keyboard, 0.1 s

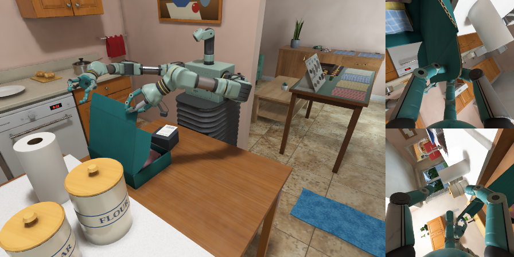R -535 375 997, -1 22 -98, 79 60 13, 69, tips 0 -43 146, 37 21 146, -37 21 146. L -258 375 814, -85 52 -9, 9 -3 -100, 4, tips 0 7 146, 11 -8 146, -8 -3 147. Base. Camera 710, -1 50 87, 100 1 0

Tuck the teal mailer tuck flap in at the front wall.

R> d1 f1 w1 j1 L> d2 f2 w2 k2 j1 x4
